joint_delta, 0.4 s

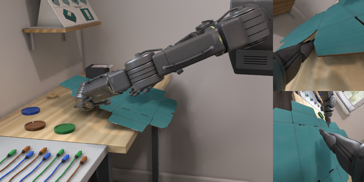R joints 72 48 -99 119 36 -45 40, 465 -73 821, 14 -2 -99, 65 76 8, 23, tips 47 87 62, 22 119 84, 3 127 88, -15 121 82, -33 101 74. L joints 67 26 -92 50 130 -29 -63, 661 116 758, 14 -18 -97, -58 78 -23, 25, tips 47 -87 63, 23 -120 82, 4 -129 86, -15 -121 82, -34 -104 70. Torso joints 679. Base. Camera 20 1153 1221, 37 -89 -28, -93 -37 -3

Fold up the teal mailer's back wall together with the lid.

R363477561514315435710499t500500500i500503496m500503496r500500500l499502497 L500500500499500500500499t500500500m500500500r500500500l500500500 B500500500
